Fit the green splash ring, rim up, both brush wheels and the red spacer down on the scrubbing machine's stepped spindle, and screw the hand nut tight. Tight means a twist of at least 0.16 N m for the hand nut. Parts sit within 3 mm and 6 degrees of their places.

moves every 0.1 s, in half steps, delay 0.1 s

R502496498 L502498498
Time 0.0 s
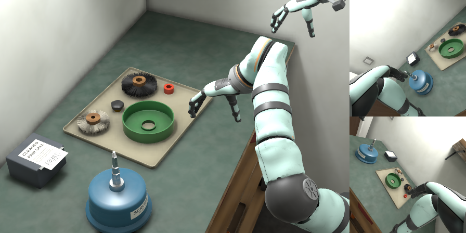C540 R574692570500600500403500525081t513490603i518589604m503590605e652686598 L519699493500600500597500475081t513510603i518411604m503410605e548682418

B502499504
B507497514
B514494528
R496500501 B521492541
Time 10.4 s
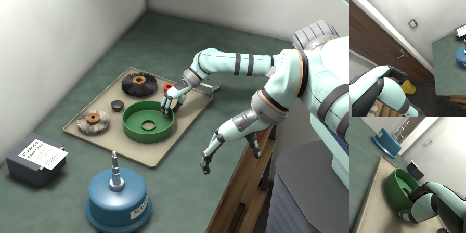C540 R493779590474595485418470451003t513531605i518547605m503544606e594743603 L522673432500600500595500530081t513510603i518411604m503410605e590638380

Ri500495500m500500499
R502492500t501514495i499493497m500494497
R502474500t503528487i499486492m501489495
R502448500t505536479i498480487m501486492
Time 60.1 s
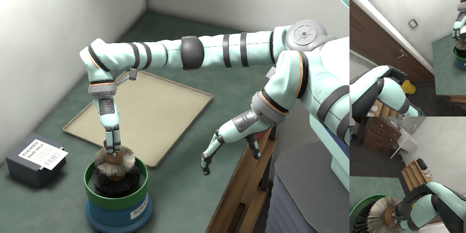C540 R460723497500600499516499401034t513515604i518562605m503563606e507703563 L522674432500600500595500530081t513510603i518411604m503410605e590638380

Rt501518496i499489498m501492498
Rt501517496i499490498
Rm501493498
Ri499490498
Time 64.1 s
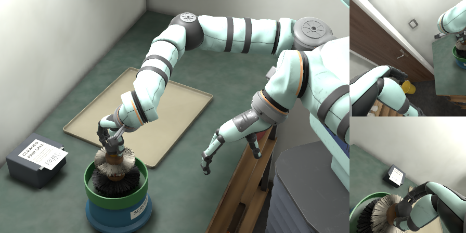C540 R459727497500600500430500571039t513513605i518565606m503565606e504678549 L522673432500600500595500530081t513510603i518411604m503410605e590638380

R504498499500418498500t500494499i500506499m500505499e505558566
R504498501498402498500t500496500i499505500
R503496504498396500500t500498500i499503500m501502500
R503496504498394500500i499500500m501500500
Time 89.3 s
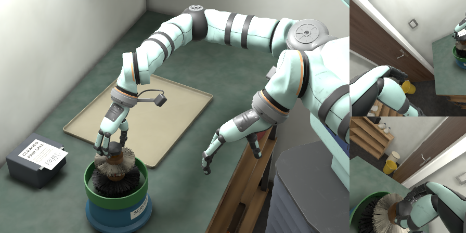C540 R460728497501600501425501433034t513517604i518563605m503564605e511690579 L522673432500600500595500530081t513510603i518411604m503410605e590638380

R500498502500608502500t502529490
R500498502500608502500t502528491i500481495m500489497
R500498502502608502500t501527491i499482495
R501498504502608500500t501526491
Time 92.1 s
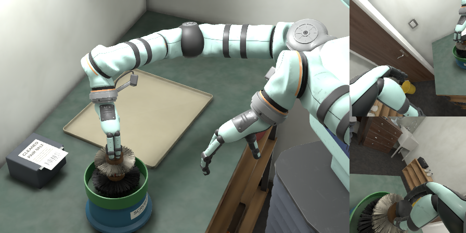C540 R460728498500600500516500401040t513514604i518566605m504566605e508696568 L522674432500600500595500530081t513510603i518411604m503410605e590638380

R502496502500516502500t502525493i499482496m500489497
R502498500500542502500t503535487i499475493m500486496
R502498500500568500500
R502498500500592500500t503535486i499476493m501485496
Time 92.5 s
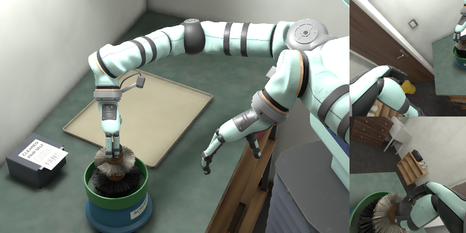C540 R460728498500600501494501400034t513517604i518563605m503564605e509696571 L522673432500600500595500530081t513510603i518411604m503410605e590638380

R500498500500604500500
R500498500500608500500t503534487
R500498500500608500500t503532488i498478493m500486496
R500498500500608502500t503530489i498479494m500487496
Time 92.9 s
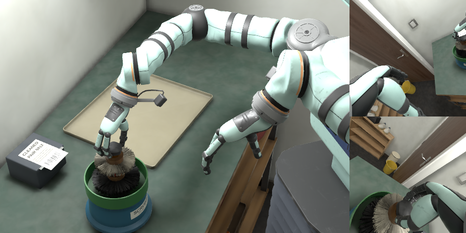C540 R460728497501600501426501433034t513517604i519563605m504565605e511690579 L522673432500600500595500530081t513510603i518411604m503410605e590638380

R500498502500610502500t503528491i498481495m500488497
R499498504500608502500t502526492i498482496
R501498504502608502500t502525493i498483496m500489498
R501498504502608500500t501524493
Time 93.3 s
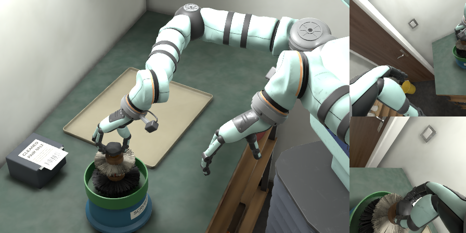C540 R460728497501600500400501510034t514517604i518563605m504564605e507684569 L522674432500600500595500530081t513510603i518411604m503410605e590638380

R501498504502600500500t500524493i499483496
R501498506502584502500i499484496m500490497
R503498506500560502500t499514497i499491498m500495498
R503498506500528502500t500502500i500499500m500499500
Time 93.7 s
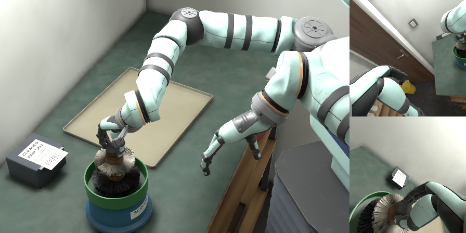C540 R459728497500600500430500571034t515516604i518563605m503564605e505675551 L522674431500600500595500530081t513510603i518411604m503410605e590638380

R505498505500506500500t500499500i500501500m500501500
R505498503t500499500i500502500m500502500
Rt500499500i500502500m500503500
R502498502t499499500i500503500m500503500
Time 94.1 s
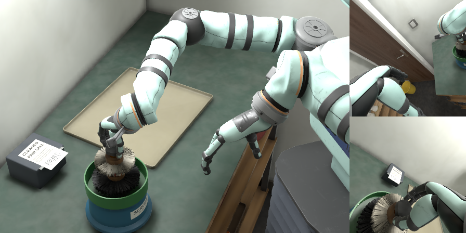C540 R459728497500600500435500576039t515513605i518565605m503565605e505674547 L522673432500600500595500530081t513510603i518411604m503410605e590638380

Rt499494500i500506500m500505500
Rt498494500i499504500m500502500
R502498502500494500500t498497500i499501500
R502496502500472500500
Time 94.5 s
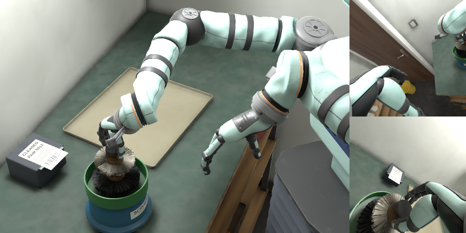C540 R459728497500600500435500576049t514508605i518570605m503569605e505674547 L522673432500600500595500530081t513510603i518411604m503410605e590638380

R504496501500448500500t499501500
R504498501498426500500
R504498501498412500500
R504498501500408500500
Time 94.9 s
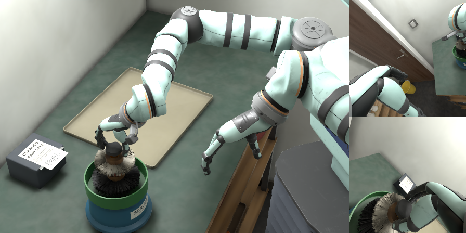C540 R460728497500600500408500540048t513509605i517569605m503569605e505678557 L522674432500600500595500530081t513510603i518411604m503410605e590638380

R502498502500406500500
R502496502498404498500
R504496501498404498500
R504496501498406500500
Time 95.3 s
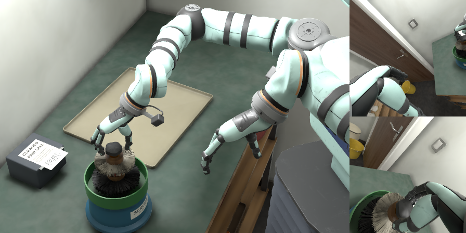C540 R460728497501600501405501469048t513509605i517569605m503569605e508686573 L522673432500600500595500530081t513510603i518411604m503410605e590638380

R502498502498406500500
R502498502498406498500
R502496502498406498500
R500496502498406498500
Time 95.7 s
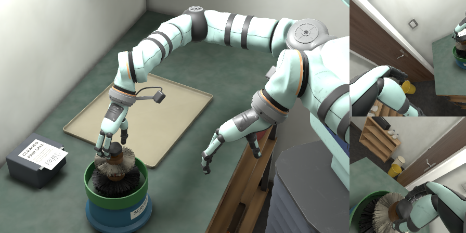C540 R461728498500600502450501414048t513509605i517569605m503569605e511691579 L522673432500600500595500530081t513510603i518411604m503410605e590638380

R502496500498408498500t500503500i500497500m500497500
R502498500498422498500t500509500i500495500m500495500
R502498500498440500500t500505500i500495500m500495500
R504496499500466500500t500504500i501500500m501500500
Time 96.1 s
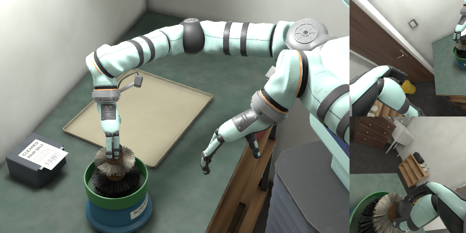C540 R460728498500600500511500401040t513514605i517566605m503566605e508695571 L521674432500600500595500530081t513510603i518411604m503410605e590638380

R504496501502488500500t500500499i500499500m501499500
R504496501t500515497i500490499m501495499
R504496499500506500500t502528492i499481496m500489497
R502496500500526500500t503536487i499476493m500486496
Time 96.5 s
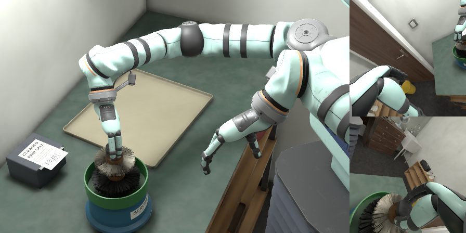C540 R460728498500600500521500402036t513516604i518564605m504565605e507695567 L522673432500600500595500530081t513510603i518411604m503410605e590638380

R502496500500548502500
R502496500500570502500t504536485i499476492m501485495
R502498500500584500500
R502498500500590500500t503534487i500477493m501486496
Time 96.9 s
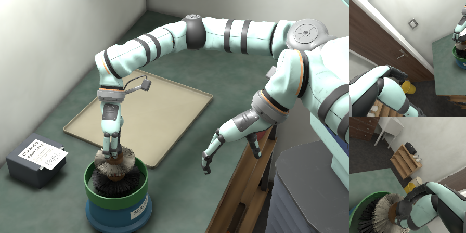C540 R461728498500600501479501402034t513517604i517563605m503564605e509695574 L522673432500600500595500530081t513510603i518411604m503410605e590638380

R500498500500590500500t503532489i500479494m500487497e504478516
R500498500500590500500t503529490i499481495m500488497
R502498500500590502500t502525492i498484496m500490497
R500498502500584502500t502520495i499487497m500491498
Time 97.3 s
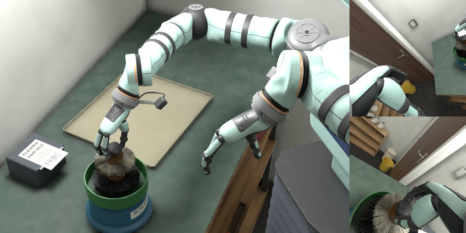C540 R460728497501600501421501438034t513517604i518563605m503564605e511689579 L522673432500600500595500530081t513510603i518411604m503410605e590638380

R500498502498576500500t501518496i499488498
R500498502500568500500t501519495i499487497
R500498502500558500500t501522494i499486497
R501498504500548502500t502525493i499484496m501490497
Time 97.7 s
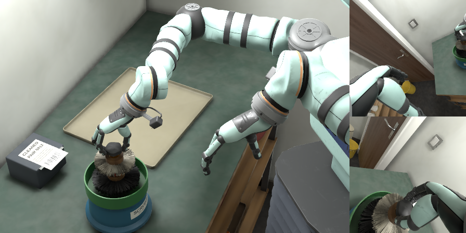C540 R460728497500600500401500489035t513516604i518563605m503564605e508685572 L522674432500600500595500530081t513510603i518411604m503410605e590638380

R503496504500542502500t504531490i499480495m501488497
R501496504500540500500t505532489i498480494m500487496
R501498504500540500500
R501498506500542500500t507531489m500487496
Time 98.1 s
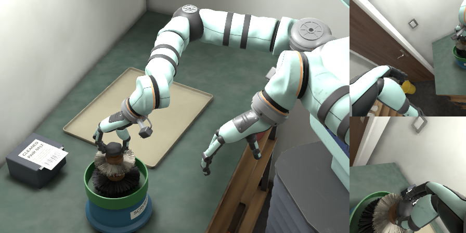C540 R460728497500600500402500521034t510517604i519562605m503564605e506682565 L522674432500600500595500530081t513510603i518411604m503410605e590638380

R503496506500540500500t508529490i498482495
R503496506500536500500t508528491i498484496m500488497
R503496506500532500500t509527492m500489497
R503496508500530500500t511526492i497485496
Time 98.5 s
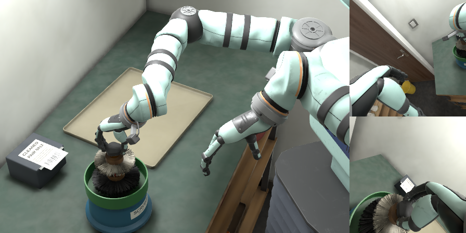C540 R459728497500600500412500547034t508517604i520562605m504565605e505679558 L522674431500600500595500530081t513510603i518411604m503410605e590638380

R503496508500526500500t512525493i496487497m500489497
R505496507500518500500t511523494i496488497m500489497
Rt512522494i497489497m499490497
Rt512521494
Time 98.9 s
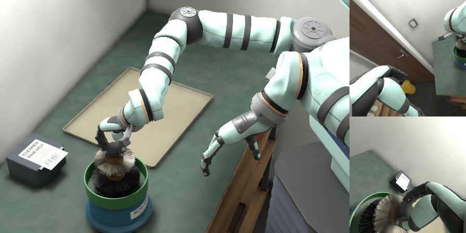C540 R459728496499600501419499559034t509517604i520561605m504565606e505676553 L521674431500600500595500530081t513510603i518411604m503410605e590638380

Rt512521495i497489498
Rt508515497i497492498m500493498
R505498507500502498500t501504500i499497500m500498500
Rt498500500i501499500m501501501
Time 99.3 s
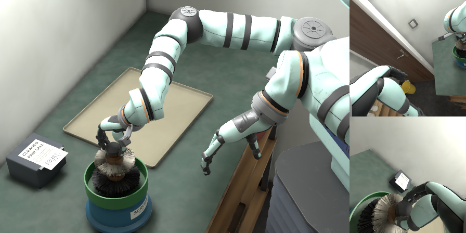C540 R460728497499600501419499559035t512516604i519563605m503564605e505676553 L522673432500600500595500530081t513510603i518411604m503410605e590638380

R502496502t497499500i501500500m501503501
R502496502500500500500i500501500m500503500
R502496502500498500500t498499499i500502499m500504499
R502490502t500493499i499506499m500506499
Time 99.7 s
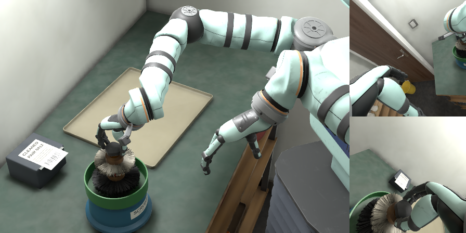C540 R460728497499600501420499559040t510513605i521565605m503567606e505676553 L522674432500600500595500530081t513510603i518411604m503410605e590638380

R502470502t501490499i498509500m500508500
R506452501498498500500t502493500i498506500m500504500
R517442506500496500500t502497500m500501500
R528440512500490498500t502500501i499500500
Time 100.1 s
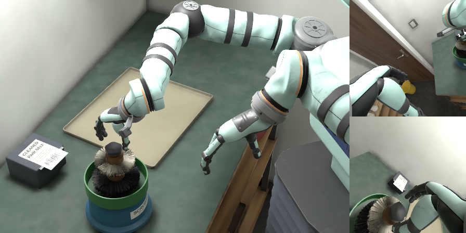C540 R460721498500600500419499558055t511505604i519572605m503574605e505673554 L522674432500600500595500530081t513510603i518411604m503410605e590638380

R545458520500480498500m500499500
R560478526500470500500
R569488531500464500500t500501500e513506565
R574490534500464498500
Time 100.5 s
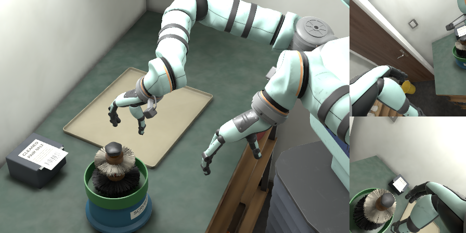C540 R473713503499600500408499539055t513505605i518572605m503573605e509668567 L522673432500600500595500530081t513510603i518411604m503410605e590638380

R575492534500466498500
R571494530502468498500
R558492524502474498500
R543494516500480498500
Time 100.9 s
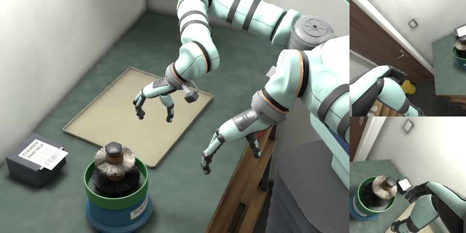C540 R486712509499600500402499519054t513506605i518572605m503573605e513667578 L522673432500600500595500530081t513510603i518411604m503410605e590638380

R521498507
R506498501
R502496500502500498500
hold
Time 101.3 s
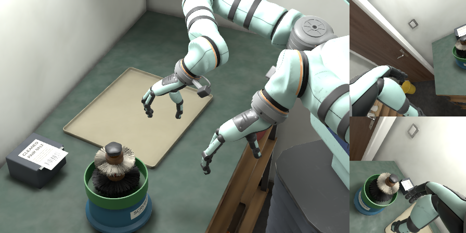C540 R490712510499600500401499512054t513506605i518572605m503573605e515667582 L522673432500600500595500530081t513510603i518411604m503410605e590638380

hold
hold
hold
hold
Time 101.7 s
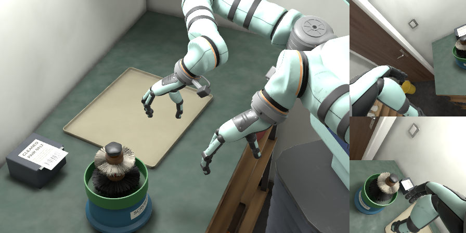C540 R490712510500600501401500512054t513506605i518572605m503573605e515667582 L522673432500600500595500530081t513510603i518411604m503410605e590638380

hold
hold
hold
hold
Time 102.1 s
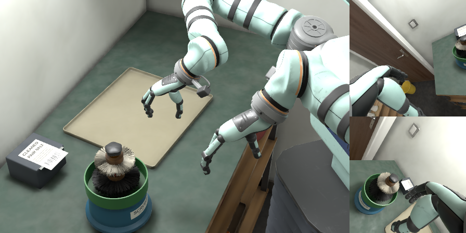C540 R490712510500600501401500512054t513506605i518572605m503573605e515667582 L522673432500600500595500530081t513510603i518411604m503410605e590638380

done
